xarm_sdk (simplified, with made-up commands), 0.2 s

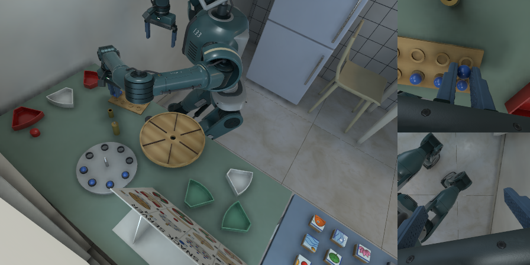R 262 -38 241, 0 2 -100, 90 -44 -1, 110. L 460 112 52, 0 -1 -100, 87 -50 1, 19. Base. Camera 266 925 870, -16 -58 -79, -99 8 14
right.set_servo_cartesian([261.9, -37.9, 241.4, -179.6, -0.9, 63.6])
right.set_gripper_position(850)
left.set_servo_cartesian([460.3, 111.8, 52.3, 179.7, 0.5, 60.1])
left.set_gripper_position(144)
base.move(0.0, 0.0, 0.0)

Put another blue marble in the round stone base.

right.set_servo_cartesian([261.7, -37.7, 241.4, -179.6, -0.9, 63.6])
left.set_servo_cartesian([434.5, 149.9, 82.6, 179.8, 0.5, 60.1])
left.set_gripper_position(113)
base.move(0.0, -0.1, 0.0)
